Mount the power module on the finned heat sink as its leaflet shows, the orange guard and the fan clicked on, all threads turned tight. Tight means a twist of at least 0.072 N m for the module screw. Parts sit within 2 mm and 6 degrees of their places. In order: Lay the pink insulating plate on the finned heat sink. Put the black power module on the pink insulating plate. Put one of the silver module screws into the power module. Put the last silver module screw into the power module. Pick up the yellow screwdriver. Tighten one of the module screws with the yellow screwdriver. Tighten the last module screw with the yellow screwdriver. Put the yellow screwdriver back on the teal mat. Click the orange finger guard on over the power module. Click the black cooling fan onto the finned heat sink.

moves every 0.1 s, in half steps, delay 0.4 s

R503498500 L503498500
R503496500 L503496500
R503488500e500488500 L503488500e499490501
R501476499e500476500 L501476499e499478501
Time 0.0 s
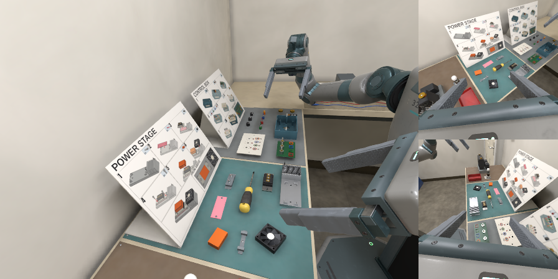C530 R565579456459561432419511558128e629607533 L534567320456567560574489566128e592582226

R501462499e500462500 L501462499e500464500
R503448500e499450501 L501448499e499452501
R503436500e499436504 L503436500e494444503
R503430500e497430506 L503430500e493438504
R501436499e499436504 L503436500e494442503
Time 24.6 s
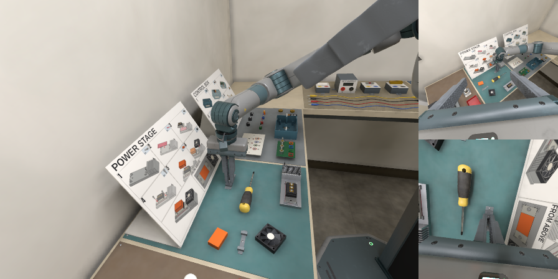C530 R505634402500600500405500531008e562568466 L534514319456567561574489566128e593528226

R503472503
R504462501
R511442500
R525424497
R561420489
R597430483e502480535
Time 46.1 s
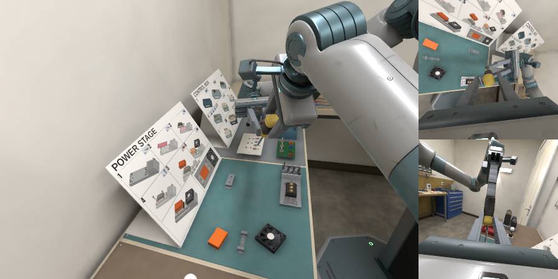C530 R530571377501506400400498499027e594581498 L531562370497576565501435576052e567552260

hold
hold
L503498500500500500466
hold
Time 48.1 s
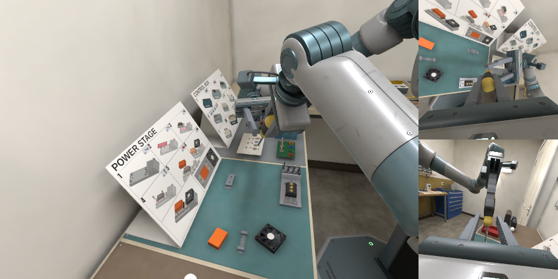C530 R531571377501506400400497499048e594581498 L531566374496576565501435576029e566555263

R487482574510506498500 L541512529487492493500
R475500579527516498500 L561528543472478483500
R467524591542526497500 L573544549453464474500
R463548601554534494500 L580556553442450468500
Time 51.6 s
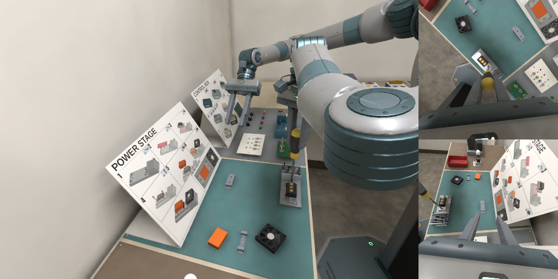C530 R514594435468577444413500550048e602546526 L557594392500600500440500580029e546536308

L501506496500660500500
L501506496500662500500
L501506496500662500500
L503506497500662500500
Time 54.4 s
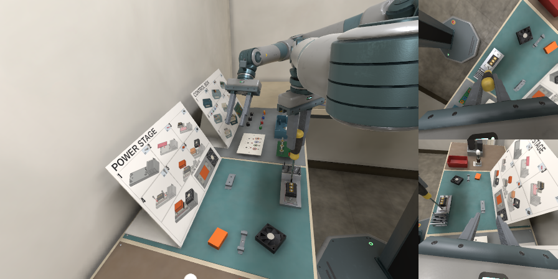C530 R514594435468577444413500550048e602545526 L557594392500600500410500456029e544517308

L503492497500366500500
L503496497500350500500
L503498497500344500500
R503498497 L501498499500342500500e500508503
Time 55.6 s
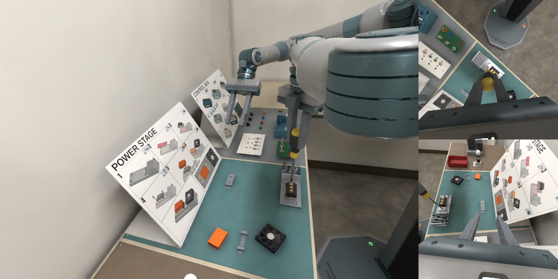C530 R514594435468577444413500550048e602546526 L557593391500600500560500420029e544519308

L503498497500342500500
L503498497500342500500
L503498497500342500500
L501498499500342500500
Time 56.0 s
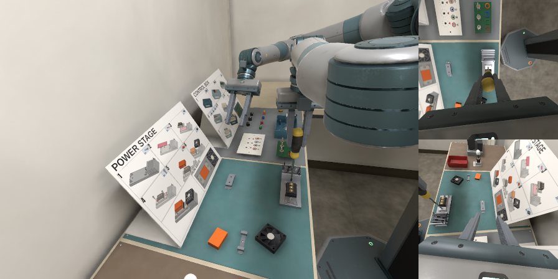C530 R514594435468577444413500550048e602546526 L557593391500600500600500492029e544521308

L503498500500342500500
L503498500500340500500
L503498500500340500500
L503498497500340500500
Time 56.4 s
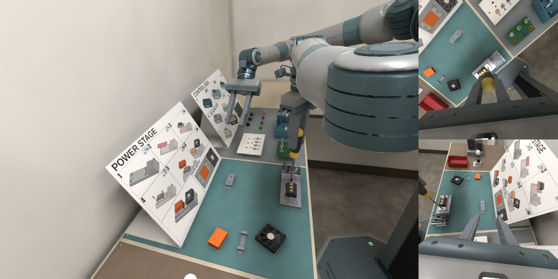C530 R514594435468577444413500550048e602546526 L557593391500600500573500569029e544523307

L503498497500346500500
L503504497500384500500
L503510497500434500500
L501510499499512501500
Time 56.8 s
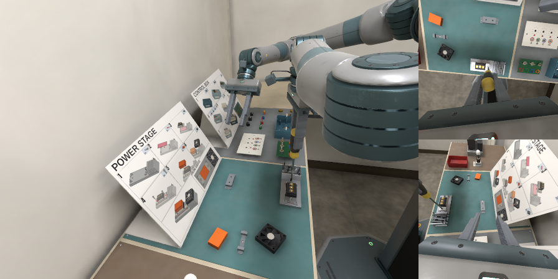C530 R514594435468577444413500550048e602546526 L557593392500600500497500600029e544525308

L501506499499578501500e499488501
L503502497500626500500
L503502497500650500500
L501502496500658500500
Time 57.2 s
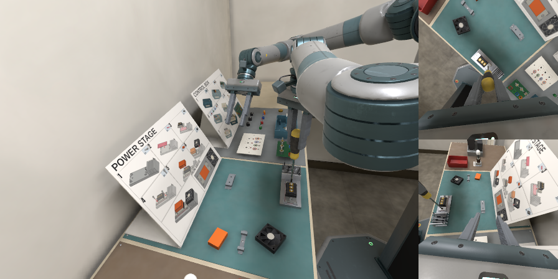C530 R514594435468577444413500550048e602546526 L557594391500600500443500582029e545528307

L501502496500662500500
L501504496500662500500
L503504497500662500500
L503502497500662500500
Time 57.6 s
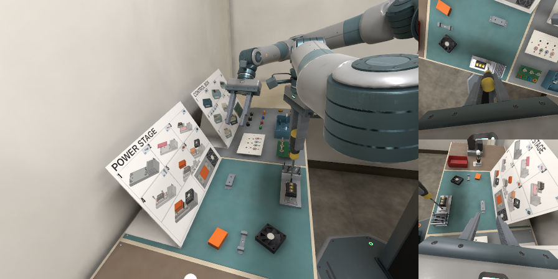C530 R514594435468577444413500550048e602546526 L557594392500600500499500600029e545526308

L503502497500662500500
L501502499500662500500e499482501
L501502499500662500500
L501502499500662500500
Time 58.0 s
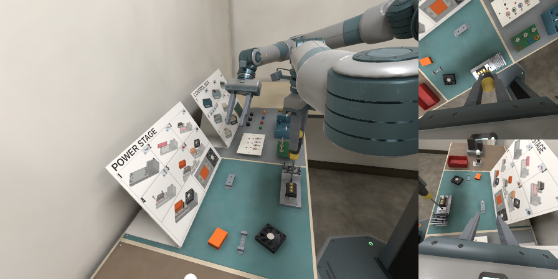C530 R514594435468577444413500550048e602546526 L557595391500600500574500567029e544524308

L501502499500662500500
L501502499500662500500
L501502499500662500500
L503502497500662500500
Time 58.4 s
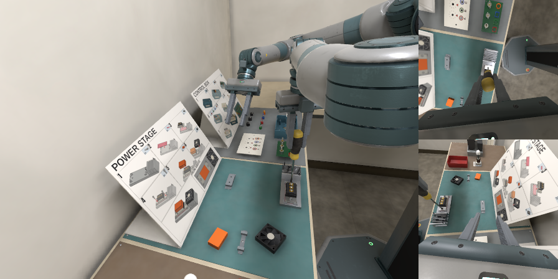C530 R514594435468577444413500550048e602546526 L557595391500600500600500499029e544521308

L503502497500662500500
L503502497500662500500
L501502499500662500500
L501502499500662500500
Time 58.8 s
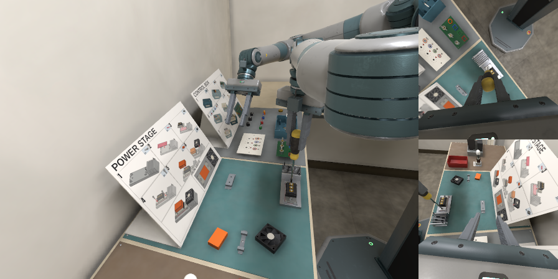C530 R514594435468577444413500550048e602546526 L557595391500600500557500418029e544519308

L503502497500662500500
L504502499500660500500e499486504
L504500499500624500500
L503500497500578500500
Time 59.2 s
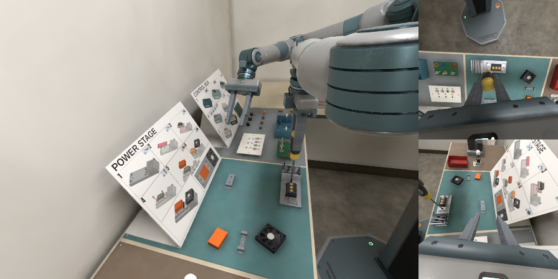C530 R514594435468577444413500550048e602546526 L557595392500600500476500403029e544518308

hold
L503500497
L503500497500506500500
hold
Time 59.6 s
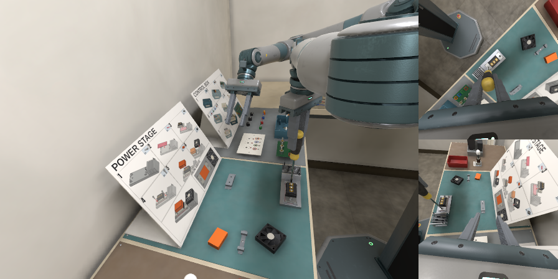C530 R514594435468577444413500550048e602546526 L557595392500600500415500447029e544516308

hold
L503494497500494500500
L503490497500482500500
L501488499500442500500
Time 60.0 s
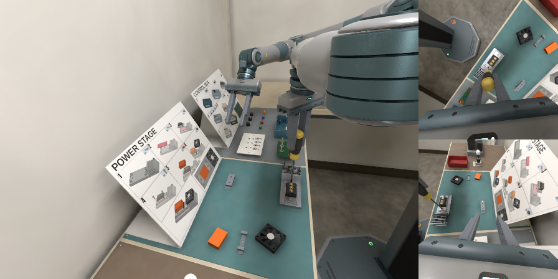C530 R514594435468577444413500550048e602546526 L557595392500600501410500456029e544516308

L501490499500400500500
L501494499500368500500
L503498497500350500500
L503498497500344500500
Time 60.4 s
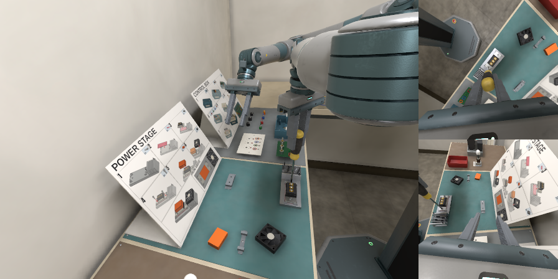C530 R514594435468577444413500550048e602546526 L557595392500600501411500454029e544515308

L503498497500342500500
L504498499500342500500
L504498499500342500500
L503498497500342500500
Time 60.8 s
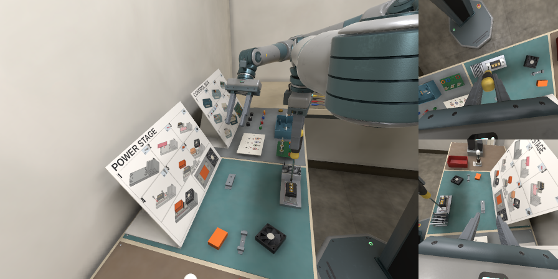C530 R514594435468577444413500550048e602546526 L557594391500600500461500408029e544516308

L501498499500342500500e500506500
L501498499500340500500
L503498497500340500500
L503498497501340501500
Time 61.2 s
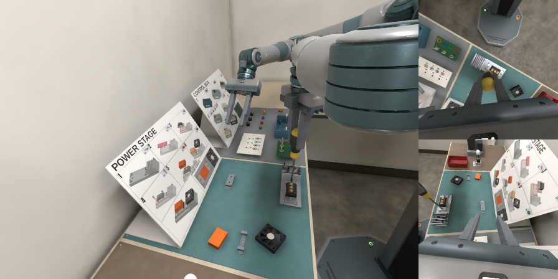C530 R514594435468577444413500550048e602546526 L557594391500600500542500409029e544518308

L503498497501342501500
L503498497501342501500
L503498497500342500500
L503498497500342500500
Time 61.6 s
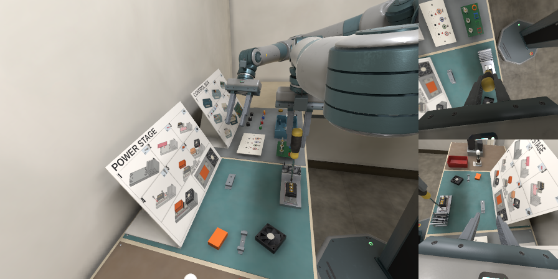C530 R514594435468577444413500550048e602546526 L557594391500600500596500471029e544518308

L501498499500340500500e500508500
L503498500500340500500
L503498500500340500500
L504496499500342500500
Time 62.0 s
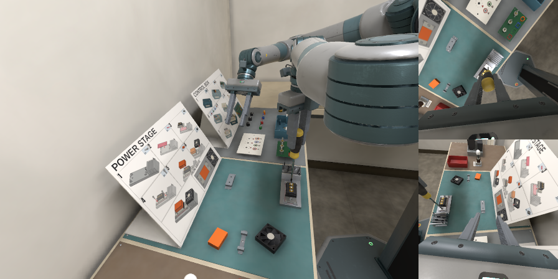C530 R514594435468577444413500550048e602546526 L557594391500600500586500552029e544521308

L503498497500342500500
L503498497500346500500
L501504499500384500500
L501508499500434500500
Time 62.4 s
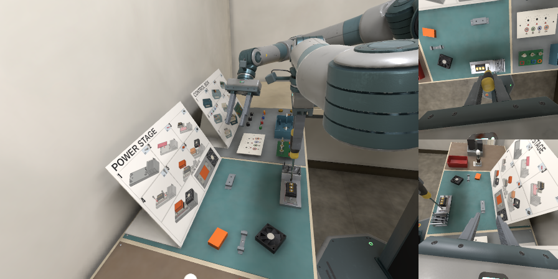C530 R514594435468577444413500550048e602546526 L557594392500600500528500596029e544522308

L501510499500512500500
L503506497500578500500
L503504497500626500500
L503502497500648500500e499480501
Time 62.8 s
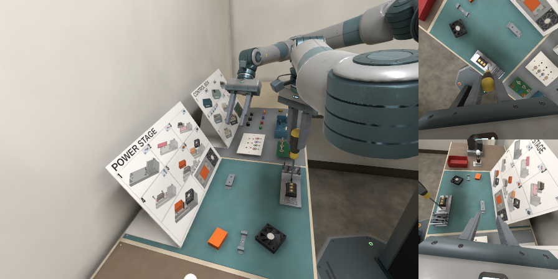C530 R514594435468577444413500550048e602546526 L557594392500600500447500585029e544525307

L503502497500656500500
L503502497500660500500
L503502497500660500500
L503502497500662500500
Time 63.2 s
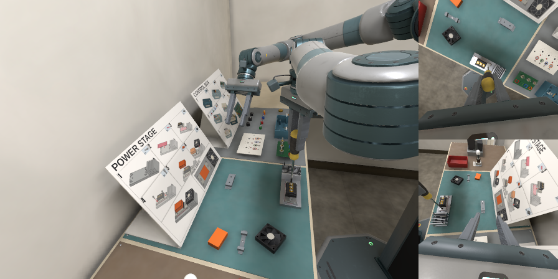C530 R514594435468577444413500550048e602546526 L557595392500600500480500598029e544525308

L503502497500662500500
L503502497500662500500
L501502499500660500500
L501502499500660500500
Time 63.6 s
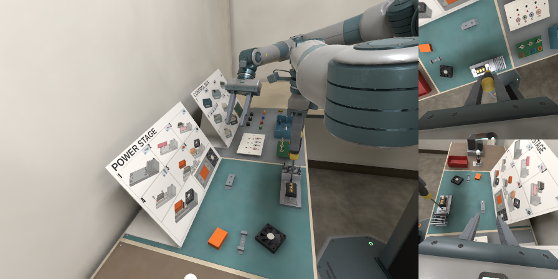C530 R514594435468577444413500550048e602546526 L557595392500600500559500581029e544522308

L501502499500662500500
L501502499500662500500
L501502499500662500500e499484499
Re496498499 L501502499500662500500
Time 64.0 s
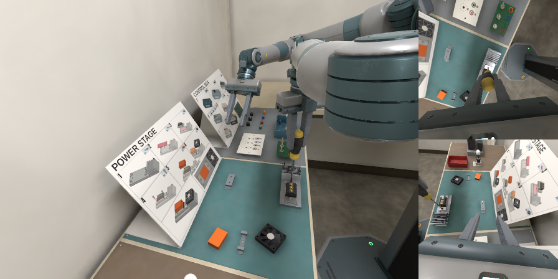C530 R514594435468577444413500550048e602546526 L557595391500600500600500509029e544520308

L501502499500662500500
L503502497500660500500
L503502497500660500500
L503502497500660500500
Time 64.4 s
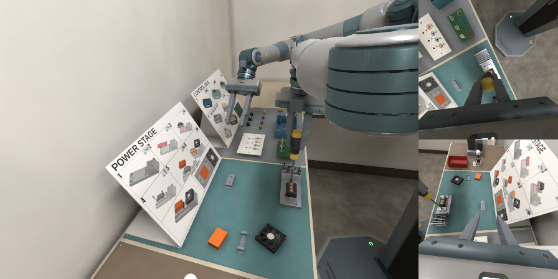C530 R514594435468577444413500550048e602546526 L557595392500600500572500431029e544518308

L503502497500662500500
L503502497500662500500
L504502499500658500500
L504502499500624500500
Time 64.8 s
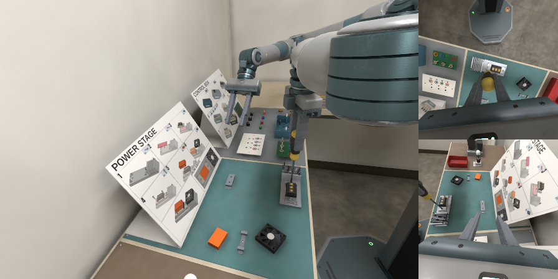C530 R514594435468577444413500550048e602545526 L557595392500600500496500400029e544516308

hold
L503502497500536500500
hold
hold
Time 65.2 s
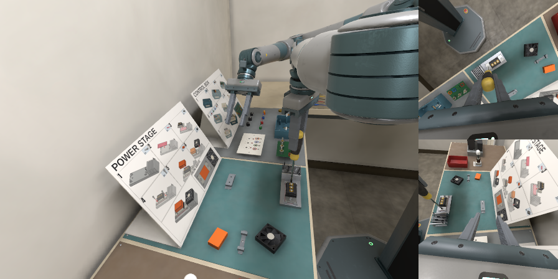C530 R514594435468577444413500550048e602545526 L557595392500600500430500429029e544515308

hold
L503496497500494500500
L503490497500480500500
L501488499500442500500
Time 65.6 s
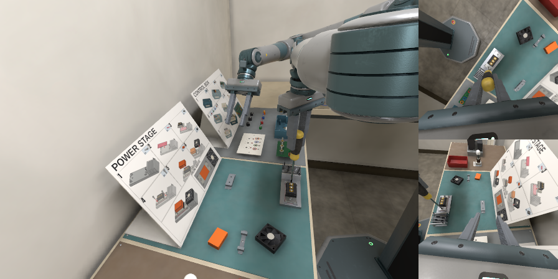C530 R514594435468577444413500550048e602545526 L557595392500600500410500456029e544515308

L501490499499400499500
L503494500500368500500e500502506
L503496497500350500500
L503498497500344500500
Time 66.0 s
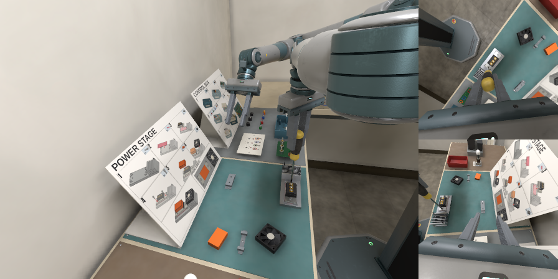C530 R514594435468577444413500550048e602545526 L557595391500600501412500452029e544515308

L503498497500342500500
L503498497500342500500
L503498497500342500500e500506500
L503498497500342500500
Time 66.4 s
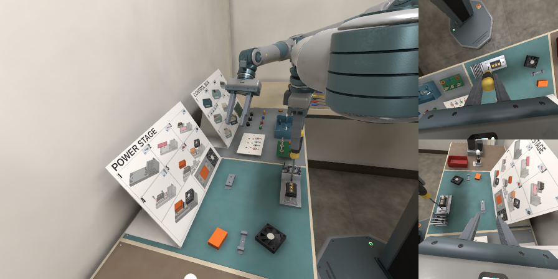C530 R514594435468577444413500550048e602545526 L557594392500600500461500408029e544515308

L501498499500340500500
L503498497500340500500
L501498499501340501500
L503498497501342501500
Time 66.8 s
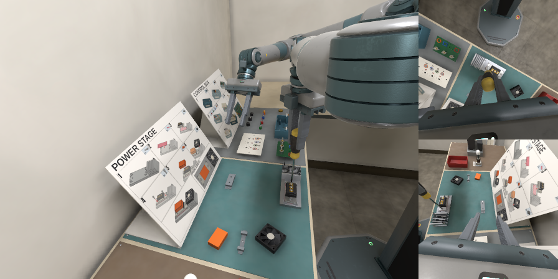C530 R514594435468577444413500550048e602545526 L557594391500600500542500409029e544516308

L503498497500342500500e500506497
L504498499500342500500
L504498499500340500500
L503498500500340500500
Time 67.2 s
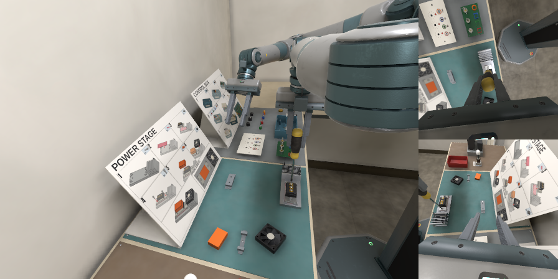C530 R514594435468577444413500550048e602545526 L557594391500600500596500471029e544517308

L503498497500340500500
L503498497500342500500
L503498497500342500500
L501498499500342500500
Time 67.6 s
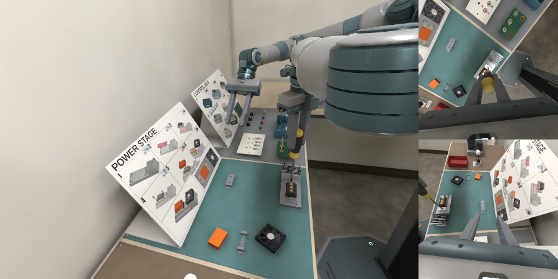C530 R514594435468577444413500550048e602545526 L557594391500600500586500552029e544518308

L501498499499342501500e500508503
L501498499499346501500
L501502499500382500500
L503508497500434500500
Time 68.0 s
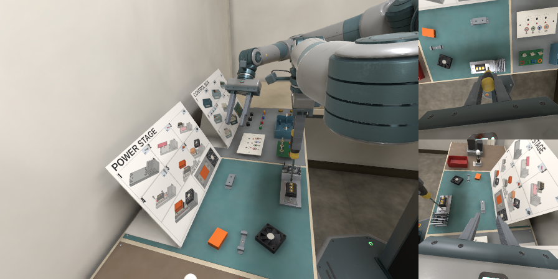C530 R514594435468577444413500550048e602545526 L557594391500600500519500598029e544520308

L503510497500510500500
L503506497500578500500
L503502497500626500500
L503502497500648500500
